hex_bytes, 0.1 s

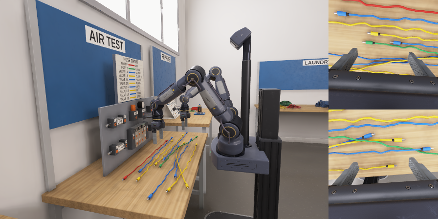R 155 353 1521, 0 100 0, 29 0 96, 110. L -48 353 1192, 0 100 0, 29 0 96, 110. Base. Camera 511, 0 14 99, 100 3 0

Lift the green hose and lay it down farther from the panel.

8068028838008008000007F7808881800800800000800800800
